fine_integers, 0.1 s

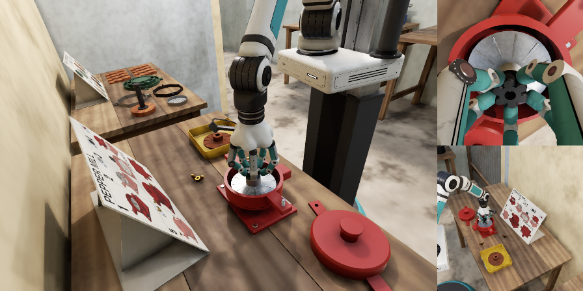R 479 352 109, 0 0 -100, -100 5 0, 33, tips 0 -23 144, 24 -8 145, 15 21 145, -14 21 145, -22 -8 145. Camera 675 816 517, -20 -82 -54, -95 30 -10
47873,35181,10886,21602,-22715,4,3325,0,-2250,14435,2383,-794,14513,1528,2083,14543,-1443,2107,14525,-2249,-785,14501

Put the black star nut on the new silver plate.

47982,35144,10877,15976,-27056,-35,1871,0,-212,13178,-920,509,12014,-587,-908,11951,653,-788,12035,737,810,12306
